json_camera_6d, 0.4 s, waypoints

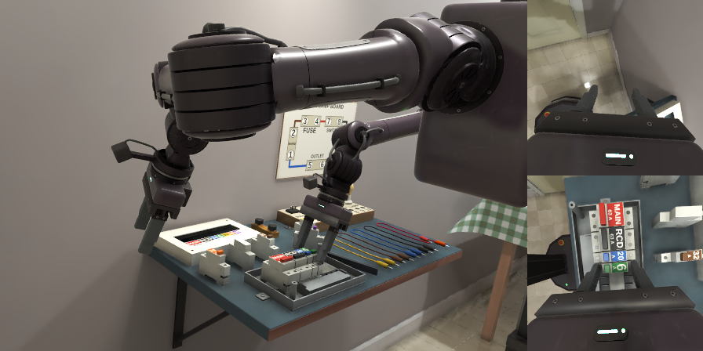R 107 174 1048, -38 93 -3, -68 -25 69, 56. L -209 103 799, -42 85 32, -32 -47 82, 63. Base. Camera 458, 12 -97 -22
{"right": {"position": [0.107, 0.174, 1.048], "rotation": [-0.634, -0.284, -0.719, -0.676, -0.248, 0.694], "gripper": 0.056}, "left": {"position": [-0.209, 0.103, 0.799], "rotation": [-0.852, -0.242, -0.465, -0.317, -0.468, 0.825], "gripper": 0.063}, "base": [0.000, 0.000, 0.000]}

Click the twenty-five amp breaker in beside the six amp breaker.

{"right": {"position": [0.108, 0.163, 1.046], "rotation": [-0.634, -0.284, -0.719, -0.676, -0.247, 0.694], "gripper": 0.056}, "left": {"position": [-0.209, 0.103, 0.800], "rotation": [-0.852, -0.241, -0.465, -0.318, -0.468, 0.825], "gripper": 0.063}, "base": [0.000, 0.000, 0.000]}
